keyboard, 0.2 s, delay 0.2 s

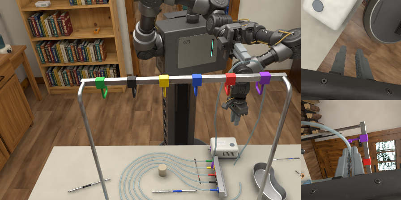R 262 378 715, 20 18 -96, 3 -98 -17, 5. L 363 876 1005, 0 100 -1, -33 1 94, 20. Base. Camera 1013, -4 58 81, 100 7 0

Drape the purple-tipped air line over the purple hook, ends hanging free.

R> x5
